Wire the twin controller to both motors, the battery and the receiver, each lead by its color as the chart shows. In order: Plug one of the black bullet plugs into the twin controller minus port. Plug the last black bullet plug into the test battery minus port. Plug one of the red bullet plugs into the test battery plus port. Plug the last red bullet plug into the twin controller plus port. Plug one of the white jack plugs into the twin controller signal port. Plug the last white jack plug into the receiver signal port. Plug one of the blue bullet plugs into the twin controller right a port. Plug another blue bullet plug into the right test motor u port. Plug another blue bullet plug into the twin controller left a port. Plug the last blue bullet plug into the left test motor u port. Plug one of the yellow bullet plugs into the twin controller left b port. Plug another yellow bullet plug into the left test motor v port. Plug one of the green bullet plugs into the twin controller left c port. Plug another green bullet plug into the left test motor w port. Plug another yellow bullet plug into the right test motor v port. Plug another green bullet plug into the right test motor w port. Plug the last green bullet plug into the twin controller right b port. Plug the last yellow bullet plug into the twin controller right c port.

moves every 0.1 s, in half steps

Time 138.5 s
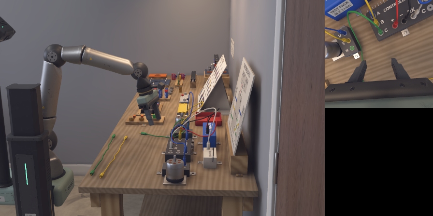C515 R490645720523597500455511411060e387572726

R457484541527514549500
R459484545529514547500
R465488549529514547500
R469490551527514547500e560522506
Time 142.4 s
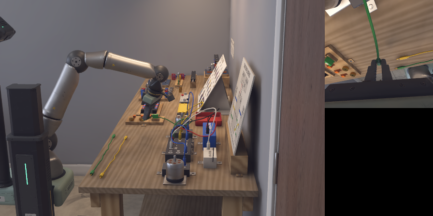C515 R480649748474595519460508409011e406579735

R549472463482488446500
R555490464482488446500
R557496468482488444500
R561502474482488444500
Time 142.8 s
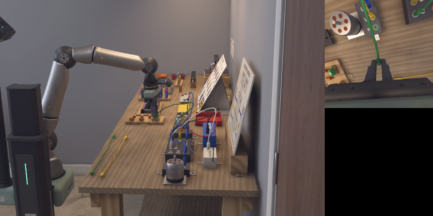C515 R492645741514599506473509404011e395574732

R561506480482488444500
R562512488482488444500
R560518494482490446500
R552524498485490450500
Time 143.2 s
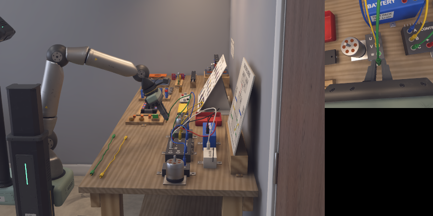C515 R506647737552585496485505401011e388573731

R540528499487490458500
R524532501491494472500
R512532502496496486500
R506520500498498494500
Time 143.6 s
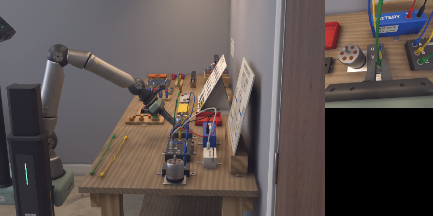C515 R512653738570571494491501400011e389573733

R502508500500500498500
hold
hold
hold
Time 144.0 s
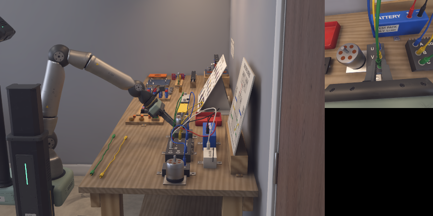C515 R512654738571570494491501400011e390573734

hold
R500500498
hold
R500500498
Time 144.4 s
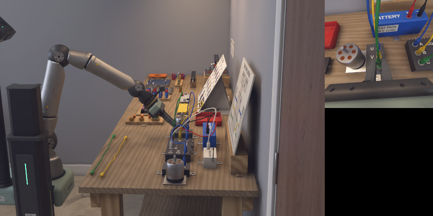C515 R512654737571570494491501400011e390573733

hold
hold
hold
R500508500500500498500
R500514500498500496500
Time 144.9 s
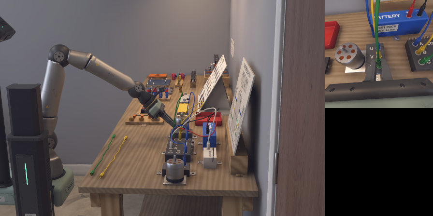C515 R512655737571570494491501400011e390573734

R500514502
R500512502
R500512500
R500514500
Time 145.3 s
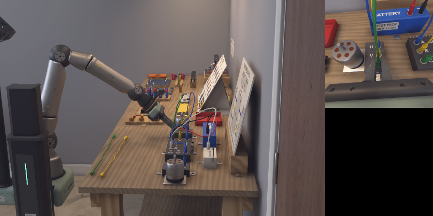C515 R512658737572569494491500400011e391574736

R500518500500500502500
R498522500
R498522500
R498526500500500504500
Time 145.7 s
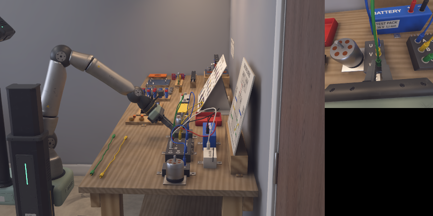C515 R512660737573569494491501400011e391574737

R498524500
R498516500
R500508500
R500498500498502502500
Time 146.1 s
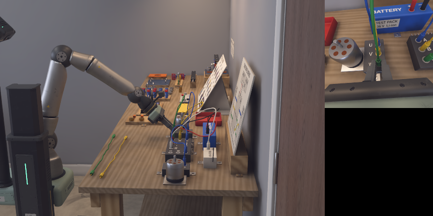C515 R512660737572569494491500400011e392574737

R500496500
hold
hold
R500496500502500500510
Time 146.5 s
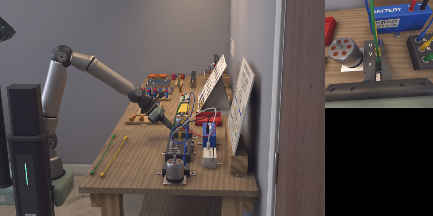C515 R512660737572569493490500400011e392574737

hold
hold
hold
hold
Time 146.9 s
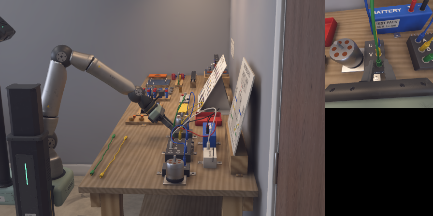C515 R512660737572569494490501400021e392574737

hold
R490494500
R472476499
R456464489494494506500
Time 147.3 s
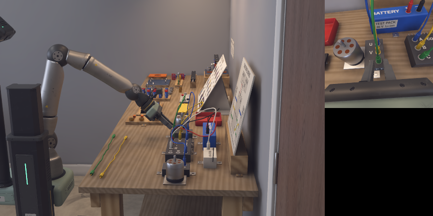C515 R508656737571570494491500400021e388573735

R443460476486484516500
R436468448479478527500
R434480418473472533500
R433492400471468539500
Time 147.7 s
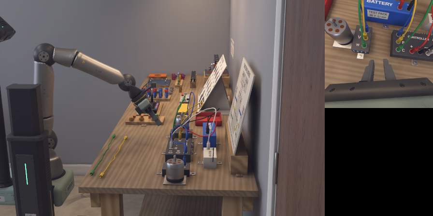C515 R494650723557582492511483402021e377570723

R435498390471468541500
R437500388469468539500
R437500386469466539500
R437500386469466539500
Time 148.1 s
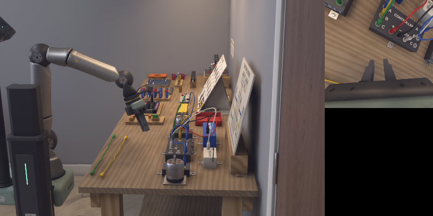C515 R480650698534593484542469415021e374570719

R437502386469468541500
R437500386467468541500
R437500384467468539500
R435500384469468539500
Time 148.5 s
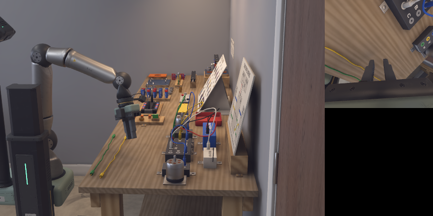C515 R466650673513594468570468437021e375570719

R437500384469468539500
R437500386467466539500
R435500386467466541500
R439500390469470539500
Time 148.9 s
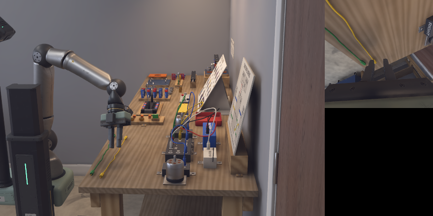C515 R452650648497585448591481464021e377571719

R445504398471472535500
R453516415475474531500
R466534439479478525500
R481542463485484518500
